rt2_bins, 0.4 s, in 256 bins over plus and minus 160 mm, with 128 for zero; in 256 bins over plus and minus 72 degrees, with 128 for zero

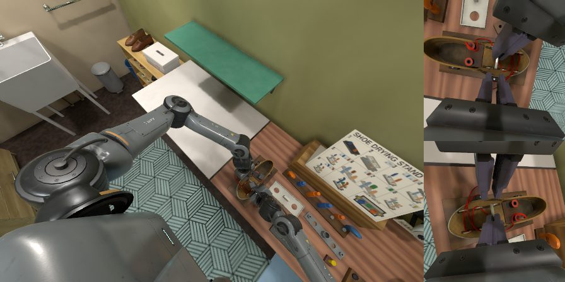R 436 -48 118, 39 41 -82, 91 -4 42, 4. L 436 15 130, 9 -31 -95, -99 2 -10, 15. Base. Camera 201 43 922, 28 30 -91, 72 -69 0

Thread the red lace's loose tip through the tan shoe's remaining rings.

0 132 128 127 101 127 122 254 133 136 119 104 129 124 216 128 128 128
